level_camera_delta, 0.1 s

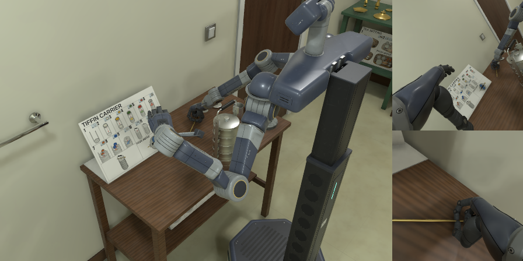R -3 1261 1685, -5 100 -6, -73 0 68, 0, tips 17 38 105, 24 50 106, 6 44 65, -10 41 58, -22 41 53. L -109 836 1056, -11 87 49, 19 50 -85, 96, tips 15 28 114, 21 -121 115, 4 -122 116, -13 -122 112, -28 -118 91. Base. Camera 1255, 0 62 79, 100 0 0

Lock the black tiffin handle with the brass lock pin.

R492499485500500500501t503509496i497493495m500501498r500500499l500501499 L500500500t500500500m500500500r500500500l501500500 B500500500
